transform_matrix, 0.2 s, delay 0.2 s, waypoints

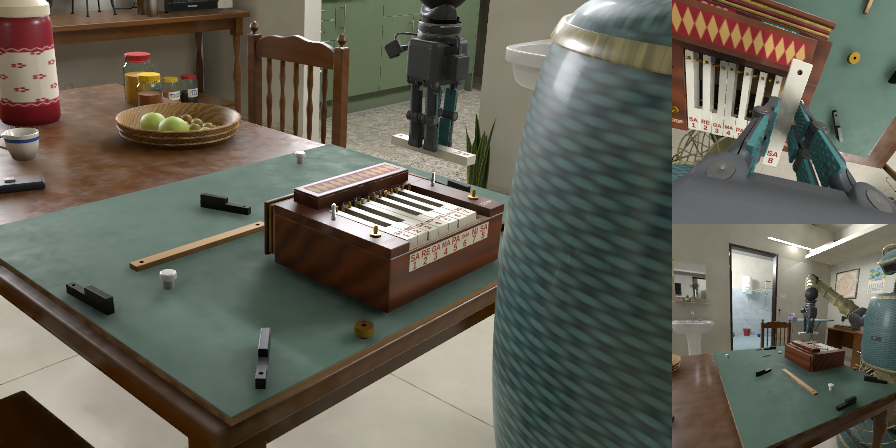R 529 -261 204, 2 -1 -100, -3 -100 1, 22. Base. Camera -169 682 508, 64 -68 -36, -72 -70 3
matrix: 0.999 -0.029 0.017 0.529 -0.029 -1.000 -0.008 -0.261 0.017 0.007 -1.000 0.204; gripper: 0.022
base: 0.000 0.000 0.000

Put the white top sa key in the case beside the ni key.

matrix: 1.000 -0.003 -0.002 0.502 -0.003 -1.000 -0.003 -0.260 -0.002 0.003 -1.000 0.172; gripper: 0.015
